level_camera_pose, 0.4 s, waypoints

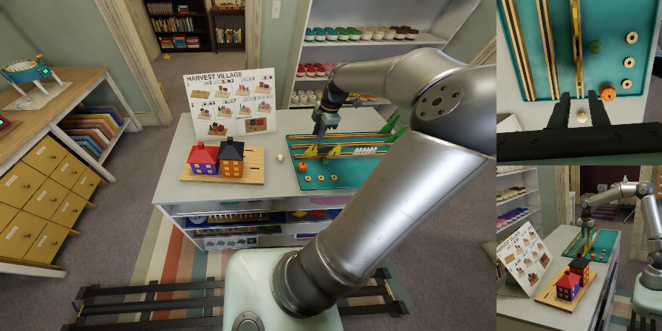R 277 445 510, -1 100 0, 8 0 -100, 26. Base. Head -2 51. Camera 590, 0 78 62, 100 0 0
R569611377499600500508500400026 B500500500 E500500

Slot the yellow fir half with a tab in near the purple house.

R571614378500600500505500400026 B500499500
